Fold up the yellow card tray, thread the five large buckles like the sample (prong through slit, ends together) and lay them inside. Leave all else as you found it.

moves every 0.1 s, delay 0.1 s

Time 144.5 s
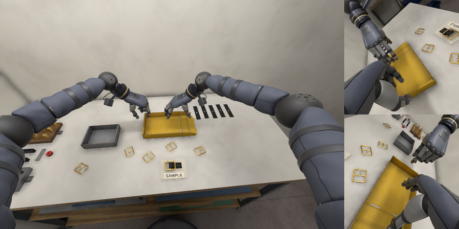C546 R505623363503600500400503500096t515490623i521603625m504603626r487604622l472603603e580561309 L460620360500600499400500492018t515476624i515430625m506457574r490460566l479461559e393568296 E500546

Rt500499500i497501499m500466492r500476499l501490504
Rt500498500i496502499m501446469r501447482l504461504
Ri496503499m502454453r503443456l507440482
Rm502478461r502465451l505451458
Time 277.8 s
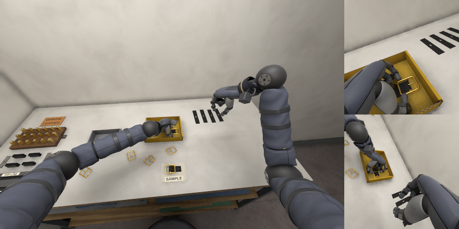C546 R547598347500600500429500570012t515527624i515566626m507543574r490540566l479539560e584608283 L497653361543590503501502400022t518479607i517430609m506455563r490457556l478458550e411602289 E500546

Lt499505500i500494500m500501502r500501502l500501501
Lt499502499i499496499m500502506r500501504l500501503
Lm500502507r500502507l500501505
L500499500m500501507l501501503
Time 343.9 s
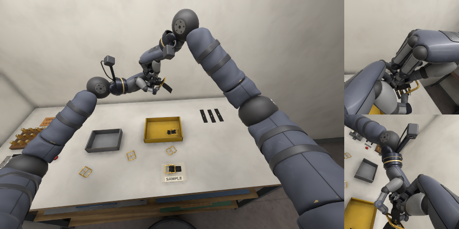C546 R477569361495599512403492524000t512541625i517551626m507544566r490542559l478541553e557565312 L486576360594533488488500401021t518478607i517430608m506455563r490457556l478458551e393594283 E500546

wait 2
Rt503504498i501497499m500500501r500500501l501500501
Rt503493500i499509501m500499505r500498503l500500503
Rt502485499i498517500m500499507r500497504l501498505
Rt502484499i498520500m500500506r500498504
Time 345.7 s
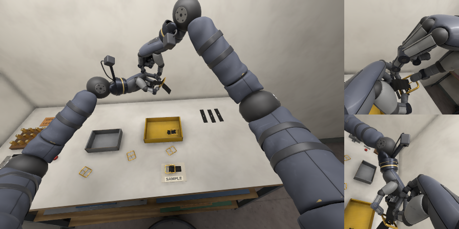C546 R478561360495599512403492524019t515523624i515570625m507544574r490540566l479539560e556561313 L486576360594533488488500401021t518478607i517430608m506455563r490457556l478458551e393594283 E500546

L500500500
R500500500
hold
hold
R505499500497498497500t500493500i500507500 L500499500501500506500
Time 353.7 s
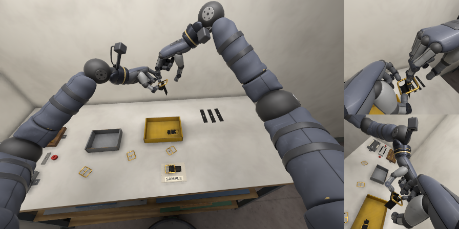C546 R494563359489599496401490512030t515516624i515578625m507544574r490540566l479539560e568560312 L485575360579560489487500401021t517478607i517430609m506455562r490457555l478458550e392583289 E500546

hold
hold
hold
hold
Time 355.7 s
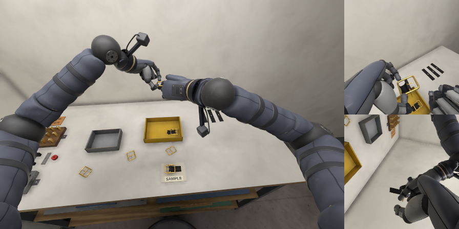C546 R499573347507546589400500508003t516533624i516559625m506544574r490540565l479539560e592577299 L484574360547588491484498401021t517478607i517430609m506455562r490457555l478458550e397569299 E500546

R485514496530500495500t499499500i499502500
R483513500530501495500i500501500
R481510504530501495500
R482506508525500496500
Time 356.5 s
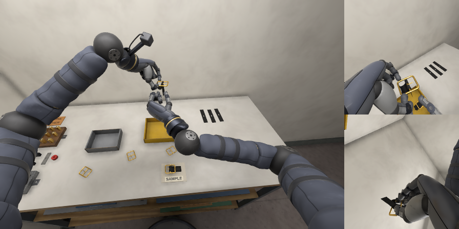C546 R487578350509480598401506511005t515532624i516561625m506544574r490540566l479539560e584598292 L484574360544589492484498401021t517478607i517430609m506455562r490457555l478458550e399568300 E500546

hold
hold
R500495504499500501500
R501492508498501501500
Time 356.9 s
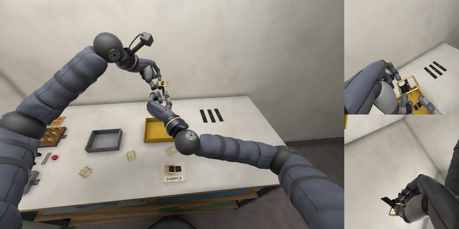C546 R487578350509481598401506511005t515532624i516561625m506544574r490540566l479539560e584598292 L484574360544589492484498401021t517478607i517430609m506455562r490457555l478458550e399568300 E500546

R501494510
R501497510499500500500
R502499512
R503500512
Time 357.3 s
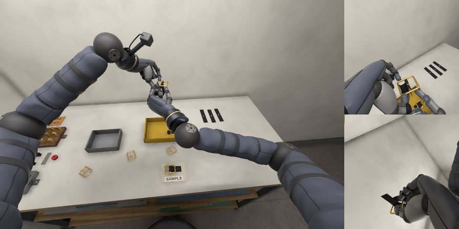C546 R487576354510483598401506511005t515532624i516561625m506544574r490540566l479539560e583596294 L484574361544589492485498401021t517478607i517430609m506455562r490457555l478458550e399568300 E500546

R503500510 Lt499491497i502513494m500500501l501500501
Lt499492497i503517492
R503500506 Lt500491496i504520490
L501501496t500489495i504521489
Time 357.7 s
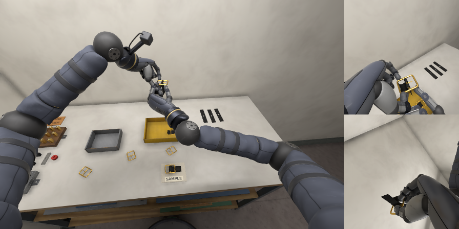C546 R487576356508482598401506509005t515532624i516561625m506544574r490540566l479539560e584595294 L484574361544589491485498401019t517475607i516427610m506455563r490457556l478458551e399568300 E500546

R503501505500502500500 Lt500486495i504523488
R502501500505502500500e500503498
R502502496510501499500r500499500
R501502497514501498500 Lt500485493
R500502499515500498500 Lt501485493i504519490
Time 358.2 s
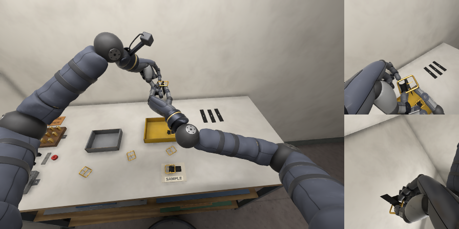C546 R487576355509474596401505510005t515532624i516561625m506544574r490540566l479539560e584597293 L484574360544589491484498401020t517477608i516429609m506455563r490457556l478458551e399568300 E500546

R500503501515499499500 Lt500489495i503513494m500500499l500500499
R500503501513499499500r500501500 Lt500491497i502510496
R500502501508500499500
Lt500491497
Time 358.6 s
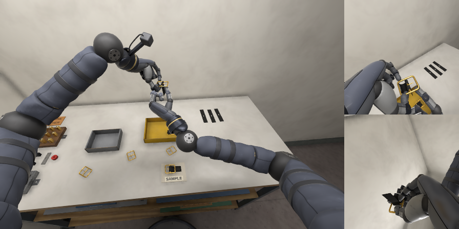C546 R487576354507454589401505511005t515532624i516561625m506544574r490540566l479539560e584602288 L484574360544589492484498401021t517479608i517431608m506455562r490457555l478458550e399568300 E500546

Lm500500501l500500501
hold
hold
R500499502497500500500
R501499504495500501500
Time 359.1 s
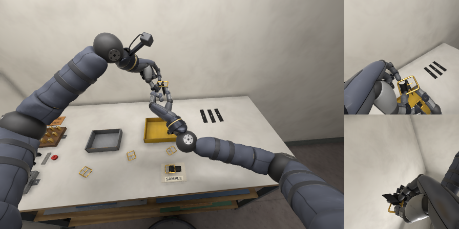C546 R487576355507452587401505511005t515532624i516561625m506544574r490540566l479539560e584603288 L484574360544589492484498401021t517479608i517431608m506455563r490457555l477458551e399568300 E500546

R501499506
R501500506499500500500
R501500505 Lt501490496
Lt501488496i502512495
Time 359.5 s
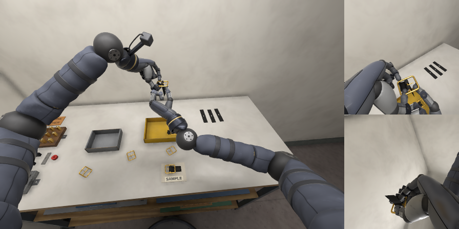C546 R488576357507456589401505511005t515532624i516561625m506544574r490540566l479539560e584602289 L484574360544589492485498401021t517479608i517431608m506455563r490457555l477458551e399568300 E500546

Lt501486495i502514494
Lt501485494i503516492
Lt501483493i503517491
R500499501500500501500 Lt501481492i503519490
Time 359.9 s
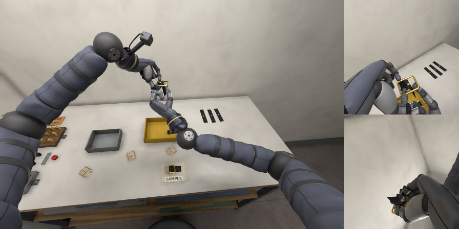C546 R488576357507456589401505511005t515532624i516561625m506544574r490540566l479539560e584602289 L484574360544589491484498401021t517479608i517430608m506455563r490457555l477458551e399568300 E500546

R501500501502496503500 Lt501481493
R501502501504492505500
R501503501504491506500r500499500
R501503500504491506500e504503494 Li504518491l501500500
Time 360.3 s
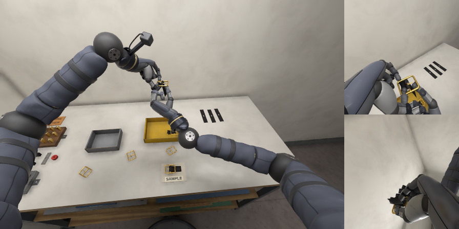C546 R488576357504453588400501505005t515532624i516561625m506544574r490540566l479539560e585603287 L484574360544589491484498401021t518479608i517430608m506455563r490457555l477458551e399568300 E500546

R501502500503491507500 Lt500486495i503514494m500500499
R501502500501490507500r500501500 Lt500491497i502510496
R500501500500490507500r500501500
R500500501500490507500
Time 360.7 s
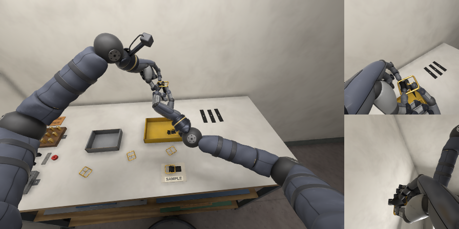C546 R488578357496450586401491491005t515532624i516561625m506544574r490540566l479539560e587604285 L484574360544589492484498401021t517479608i518430608m506455562r490457555l478458551e399568300 E500546

R501500501500490508500
R501500501499490508500
R500500501498490508500
R500499501498491508500
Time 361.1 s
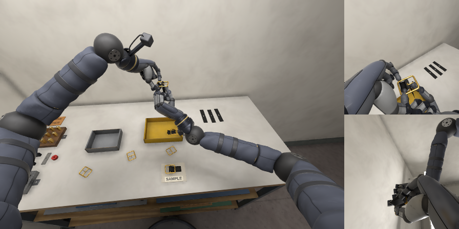C546 R488578358489449585405480476005t515532624i516561625m506544574r490540566l479539560e589600288 L484574360544589492484498401021t517479608i517430608m506455562r490457555l478458551e399568300 E500546

R501500501498491507500t501501500i500499500
R501500501498491507500t501505499i501495499m500500499r500500498l500500499
R501500501497492507500t501509497i501491497m500500497r500500497l501500497
R500500501497493506500t501508498r500500497
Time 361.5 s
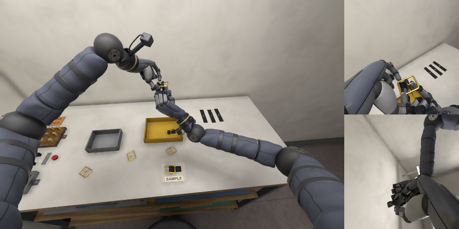C546 R488578358483450585412469464003t515534624i516559625m506544574r490540566l479539560e590596290 L484574360544589492484498401021t517479608i517430608m506455562r490457555l478458551e399568300 E500546

R500499503498495504500t500503499i500497499m500500497r500500497l501500497
R500498505499498503500i500500501m500500497r500500497
R501499506t500499501i500501501m500500497r500500497l500500498
R501499506t500498501i500502501m500500497r500500497l500500498
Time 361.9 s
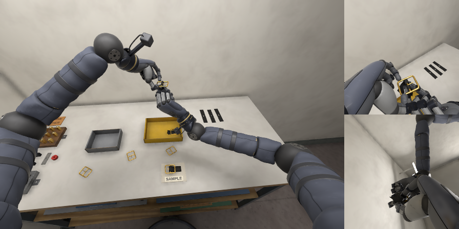C546 R488578360480452585417462459000t516539622i517554624m506544570r490540562l479539556e589595292 L484574360544589492484498401021t517479608i517430608m506455562r490457555l478458551e399568300 E500546

Rr500501498l500501499
Rr499501500
Rt500498501i500502501m500500501r499501502l500500501
Ri499502501m500499503l500500502
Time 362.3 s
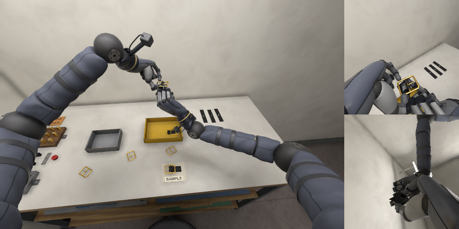C546 R488577361480452585417462459000t515537623i517556624m506544567r490541560l479540554e588594292 L484574360544589492484498401021t517479608i517430608m506455562r490457555l478458551e399568300 E500546

Rr500500503
R500500500m500500503l500500502
Rt500497500i500504500r500500502
R500501500m500500502r500500502l500500502
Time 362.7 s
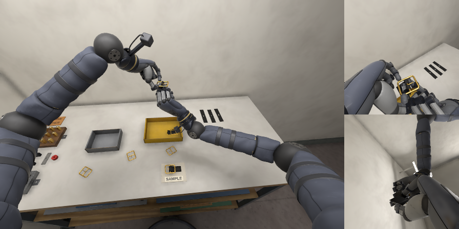C546 R488577361480452585417462459000t515535624i516558625m506544571r490541563l478540557e588594292 L484574360544589492484498401021t517479608i517430608m506455562r490457555l478458551e399568300 E500546

R500504499m500500502r500500502
R501508498m500500502r500500502
R501510498i499500500m500500502l501500501
R501509499r500499501
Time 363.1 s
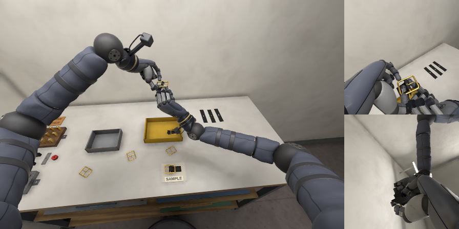C546 R488580361480452585417462459005t515533624i516561625m506544573r490541565l478540559e588595292 L484574360544589492484498401021t517479608i517430608m506455562r490457555l478458551e399568300 E500546

R501505499l500499501
Rl500499501
R500500500
hold
R500500500
hold
